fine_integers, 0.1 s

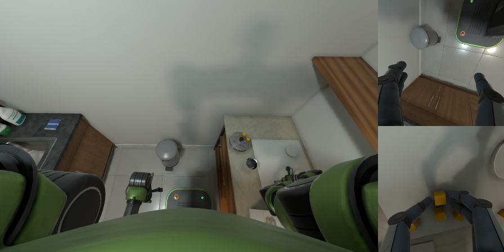R 225 -610 858, -1 -15 -99, -3 -99 15, 30, tips 0 -24 146, 12 23 147, -12 23 147. L 172 230 953, 28 9 -96, -96 -6 -28, 126, tips 0 75 145, 12 -74 147, -12 -74 147. Base. Camera 97 0 1821, 50 1 -87, 3 -100 0
22454,-60994,85786,29934,-525,-131,3012,0,-2432,14556,1152,2270,14703,-1151,2311,14664,17221,23028,95301,-21115,19530,-2058,12610,0,7515,14545,1152,-7404,14656,-1152,-7404,14656,0,0,0

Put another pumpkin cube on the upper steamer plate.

22462,-60918,85321,29928,-529,-116,3031,0,-2347,14553,1152,2192,14693,-1151,2358,14661,17218,23033,95300,-21122,19535,-2055,12610,0,7519,14542,1151,-7410,14652,-1152,-7410,14652,8,0,0
